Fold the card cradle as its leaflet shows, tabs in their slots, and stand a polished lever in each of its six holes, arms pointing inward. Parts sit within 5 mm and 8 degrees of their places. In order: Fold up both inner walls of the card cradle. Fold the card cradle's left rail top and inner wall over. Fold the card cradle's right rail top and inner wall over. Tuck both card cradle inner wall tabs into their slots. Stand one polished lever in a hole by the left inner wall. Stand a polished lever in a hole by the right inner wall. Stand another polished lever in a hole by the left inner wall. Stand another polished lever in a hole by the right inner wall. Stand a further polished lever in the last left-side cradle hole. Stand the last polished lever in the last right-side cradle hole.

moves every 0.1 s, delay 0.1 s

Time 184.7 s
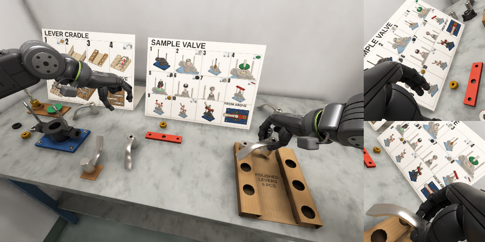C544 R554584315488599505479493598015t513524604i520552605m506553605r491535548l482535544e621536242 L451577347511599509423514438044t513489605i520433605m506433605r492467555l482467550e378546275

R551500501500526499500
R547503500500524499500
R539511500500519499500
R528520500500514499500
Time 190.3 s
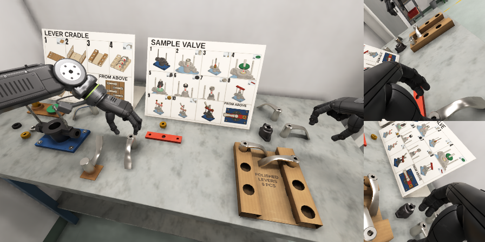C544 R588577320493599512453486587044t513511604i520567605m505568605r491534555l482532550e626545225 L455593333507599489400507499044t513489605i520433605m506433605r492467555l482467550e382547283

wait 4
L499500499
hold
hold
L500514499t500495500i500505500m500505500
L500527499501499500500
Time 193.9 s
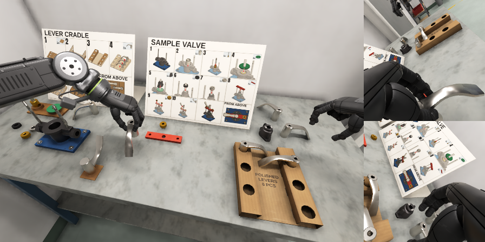C544 R588577320493599512453486587044t513511604i520567605m505568605r491534555l482532550e626545225 L461587331508599490401507492015t513475605i520449605m505447605r491465549l482465544e383545283

L551494486500476500500e513480513
L554497485500475499500e520476518
L555498485501476499500e526470521
L556498485501476499500
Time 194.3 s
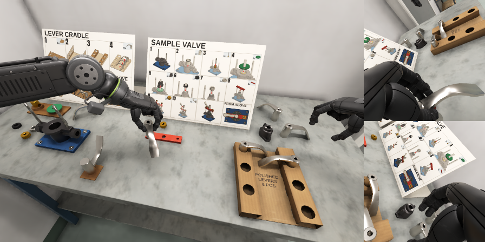C544 R588577320493599512453486587044t513511604i520567605m505568605r491534555l482532550e626545225 L477585328509599492406505466015t513475605i520449605m505447605r491465549l482465544e387540287

L556498484501476499500
L556499484501476499500
L555499484501476498500
L556498485501476498500e562473528
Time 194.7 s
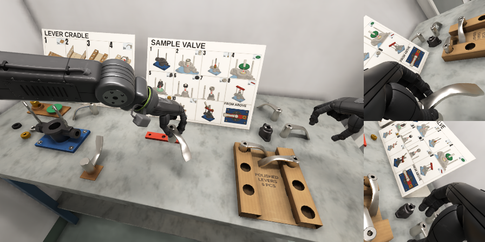C544 R588577320493599512453486587044t513511604i520567605m505568605r491534555l482532550e626545225 L495585324510599495419505442015t513475605i520449605m505447605r491465549l482465544e399529295

L556498485501475498500e568477527
L556498485501475498500e576480523
L556498485501475499500e579483519
L556498485501475499500e581486513
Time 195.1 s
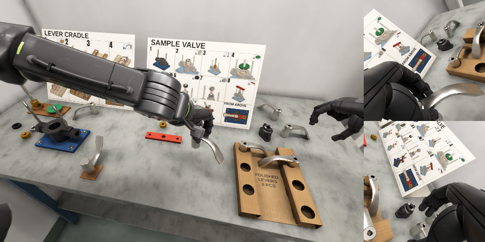C544 R588577320493599512453486587044t513511604i520567605m505568605r491534555l482532550e625545224 L512585319511599498437506422015t513475605i520449605m505447605r491465549l482465544e419521304

L556499485501476499500e583489506
L555499485501476499500e582493500
L554499485501476499500e582493491
L551501486501476499500e578496486
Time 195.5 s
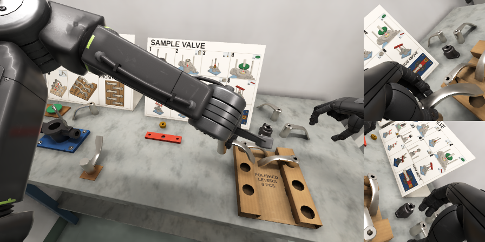C544 R588577320493599512453486587044t513511604i520567605m505568605r491534555l482532550e625545224 L530584315512599502461506408015t513475605i520449605m505447605r491465549l482465544e446516307

L541509487501481499500e563507490
L529518490500487499500e545521499
L516526494500493499500e527531508
L507528497e516535512
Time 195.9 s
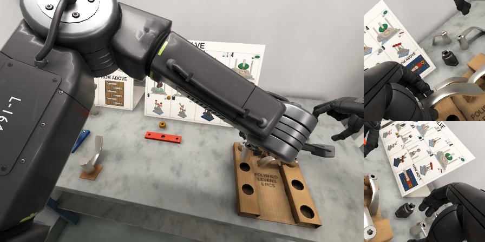C544 R587577320493599512453486587044t513511604i520567605m505568605r491534555l482532550e625545225 L545587312511599505482507402015t513475605i520449605m505447605r491465549l482465544e467517305

L501521498e508527510
hold
hold
hold
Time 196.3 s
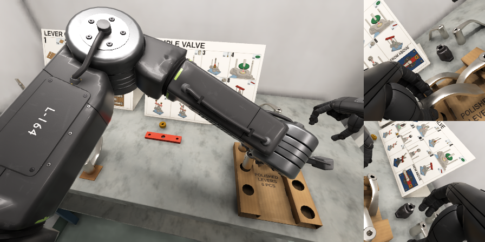C544 R587577320493599512453486587044t513511604i520567605m505568605r491534555l482532550e625545224 L547595311511599505485507401015t513475605i520449605m505447605r491465549l482465544e470526307

hold
hold
L499499500
hold
L500500500501500502500
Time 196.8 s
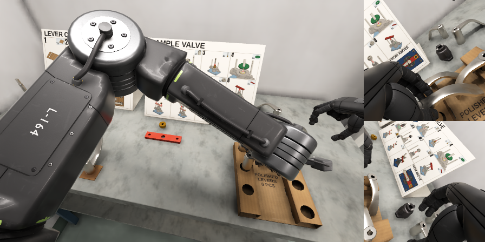C544 R587577320493599512453486587044t513511604i520567605m505568605r491534555l482532550e625545225 L547595311511599505485507401015t513475605i520449605m505447605r491465549l482465544e470527308

L501502501502499505500
L502505501503499506500
L501508501502499505500
L500510500
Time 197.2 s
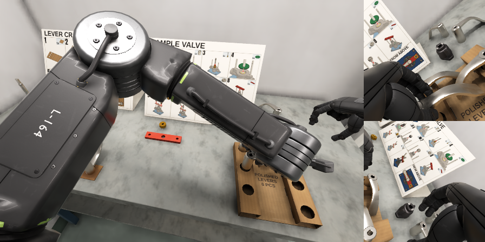C544 R587577320493599512453486587044t513511604i520567605m505568605r491534555l482532550e625545225 L548596312507599507485508401015t513475605i520449605m505447605r491465549l482465544e473527307

L499513500
L498515499e504515504
L498517499
L499514499
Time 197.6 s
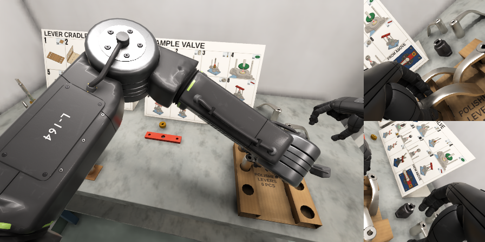C544 R587577320493599512453486587044t513511604i520567605m505568605r491534555l482532550e625545225 L548600312505600508486508401015t513475605i520449605m505447605r491465549l482465544e475529307

hold
hold
hold
hold
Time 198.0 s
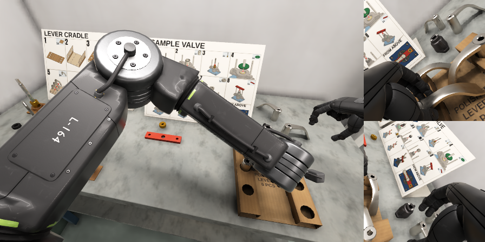C544 R587577320493599512453486587044t513511604i520567605m505568605r491534555l482532550e625545225 L548604312505600508486508401015t513475605i520449605m505447605r491465549l482465544e476533308

Lt500492498r500499499
hold
hold
L498499499
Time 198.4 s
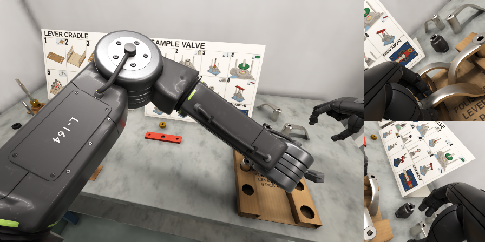C544 R587577320493599512453486587044t513511604i520567605m505568605r491534555l482532550e625545225 L548604312505600508486508401015t512475605i520449605m505447605r491464548l482465544e476533308

hold
hold
L499500499t500496499i500502499m500502499
Lt501500500i500501500m500501500
L499500499t500501500i500499500m500499500
